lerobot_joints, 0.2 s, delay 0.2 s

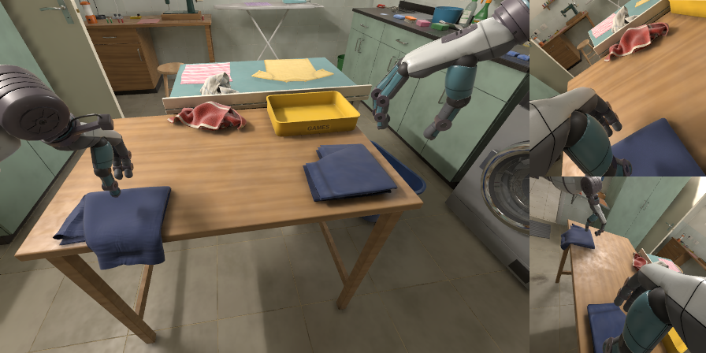R joints 127 83 -72 120 108 -70 -11, 600 -341 242, 0 1 -100, 64 77 0, 59, tips 21 18 153, 30 98 154, 6 98 155. L joints 96 56 -54 115 56 -88 50, 735 257 73, -13 0 -99, -99 -1 13, 52, tips 22 -21 153, 30 -94 155, 6 -94 155. Torso joints 288. Base. Head -10 42. Camera 258 -14 464, 73 -13 -67, -17 -99 0
{"right_j1.pos": 127.5, "right_j2.pos": 82.5, "right_j3.pos": -71.9, "right_j4.pos": 119.8, "right_j5.pos": 107.9, "right_j6.pos": -70.4, "right_j7.pos": -11.5, "right_grip.pos": 50, "right_thumb_x.pos": 21.5, "right_thumb_y.pos": 18.1, "right_thumb_z.pos": 153.2, "right_index_x.pos": 30.2, "right_index_y.pos": 97.9, "right_index_z.pos": 154.5, "right_middle_x.pos": 5.8, "right_middle_y.pos": 97.9, "right_middle_z.pos": 154.7, "left_j1.pos": 96.4, "left_j2.pos": 56.1, "left_j3.pos": -54.0, "left_j4.pos": 115.1, "left_j5.pos": 56.5, "left_j6.pos": -87.6, "left_j7.pos": 49.8, "left_grip.pos": 44, "left_thumb_x.pos": 21.6, "left_thumb_y.pos": -21.3, "left_thumb_z.pos": 153.3, "left_index_x.pos": 30.1, "left_index_y.pos": -94.2, "left_index_z.pos": 154.8, "left_middle_x.pos": 5.9, "left_middle_y.pos": -94.1, "left_middle_z.pos": 154.6, "t1.pos": 287.8, "forward.pos": 0.0, "left.pos": 0.0, "turn_left.pos": 0.0, "pan.pos": -9.9, "tilt.pos": 41.9}

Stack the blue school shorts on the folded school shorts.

{"right_j1.pos": 127.5, "right_j2.pos": 82.5, "right_j3.pos": -71.9, "right_j4.pos": 119.8, "right_j5.pos": 107.9, "right_j6.pos": -70.4, "right_j7.pos": -11.4, "right_grip.pos": 50, "right_thumb_x.pos": 21.8, "right_thumb_y.pos": 18.2, "right_thumb_z.pos": 153.2, "right_index_x.pos": 30.2, "right_index_y.pos": 97.2, "right_index_z.pos": 154.5, "right_middle_x.pos": 5.9, "right_middle_y.pos": 97.9, "right_middle_z.pos": 154.7, "left_j1.pos": 95.3, "left_j2.pos": 56.2, "left_j3.pos": -54.3, "left_j4.pos": 114.8, "left_j5.pos": 55.6, "left_j6.pos": -86.6, "left_j7.pos": 49.7, "left_grip.pos": 44, "left_thumb_x.pos": 21.5, "left_thumb_y.pos": -21.6, "left_thumb_z.pos": 153.2, "left_index_x.pos": 30.2, "left_index_y.pos": -94.0, "left_index_z.pos": 154.8, "left_middle_x.pos": 5.8, "left_middle_y.pos": -94.5, "left_middle_z.pos": 154.7, "t1.pos": 287.8, "forward.pos": 0.0, "left.pos": -0.1, "turn_left.pos": 0.0, "pan.pos": -10.0, "tilt.pos": 41.9}
